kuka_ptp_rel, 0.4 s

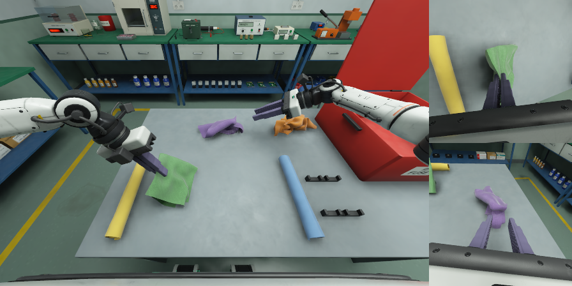R joints 82 39 -94 49 -33 59 -82, 668 -190 911, 28 77 -57, 94 -35 0, 39. L joints 100 61 -106 121 -77 64 57, 385 167 896, 0 -37 -93, 4 -93 37, 3. Torso joints 332. Base. Head 0 48. Camera 149 0 1299, 67 0 -74, 0 -100 0

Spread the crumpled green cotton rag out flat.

L: PTP_REL {A1 -5.94, A2 7.59, A3 -0.51, A4 -2.85, A5 3.78, A6 -5.16, A7 -13.95}
L: GRIP(0.0)
